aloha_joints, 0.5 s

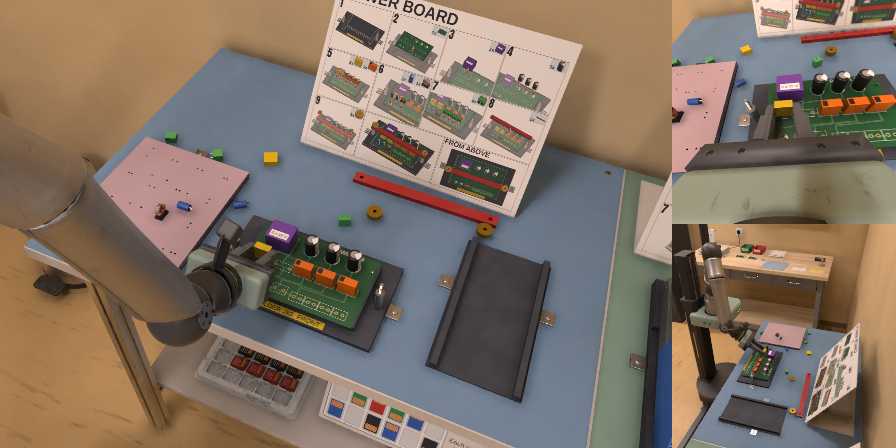R joints 57 36 3 125 113 49 20, 472 -324 36, 86 2 -51, 2 -100 0, 25. Torso joints 503. Base. Camera -4 -616 760, 61 22 -76, 40 -91 6
[0.987, 0.622, 0.055, 2.183, 1.968, 0.847, 0.345, 0.23, 0.503, 0.000, 0.000, 0.000]

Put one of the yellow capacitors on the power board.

[0.990, 0.635, 0.055, 2.183, 1.976, 0.860, 0.333, 0.00, 0.503, 0.000, 0.000, 0.000]
